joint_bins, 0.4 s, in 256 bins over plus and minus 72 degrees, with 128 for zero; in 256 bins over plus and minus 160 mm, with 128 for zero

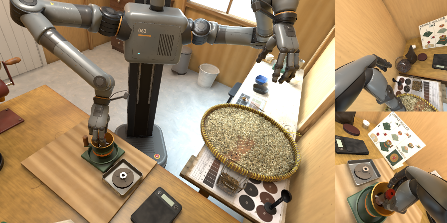R joints 83 87 -103 130 -138 60 -83, 451 -241 892, -1 0 -100, 96 -29 0, 32, tips 17 22 124, 26 71 125, 6 71 125, -13 40 67. L joints 55 86 -12 117 86 -97 43, 523 306 1281, 0 0 -100, -100 0 0, 96, tips 17 13 122, 29 -106 123, 6 -107 125, -18 -107 121. Torso joints 668. Base. Camera 1018 -179 1557, -71 25 -66, 19 97 16

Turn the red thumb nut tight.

138 140 112 123 140 86 73 56 128 132 128 128 127 128 128 128 127 128 128 128 128 128 128 128 128 128 128 255 128 128 128 128 128 128 128 128 128 128 128 128 127 128 128 128
